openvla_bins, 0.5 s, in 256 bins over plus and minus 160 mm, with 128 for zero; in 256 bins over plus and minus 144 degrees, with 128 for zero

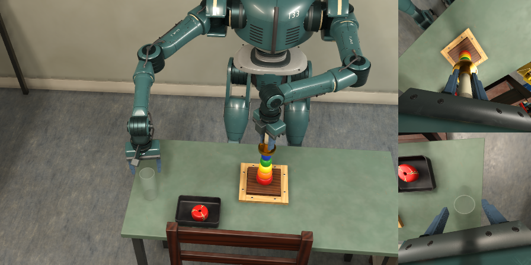R -181 125 1727, 3 69 72, -100 7 -3, 77. L 226 35 1686, 4 69 72, 56 58 -59, 28. Base. Camera 1464, -3 -70 -72

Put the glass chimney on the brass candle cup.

128 128 128 128 128 128 178 128 128 128 127 103 102 91 128 128 128
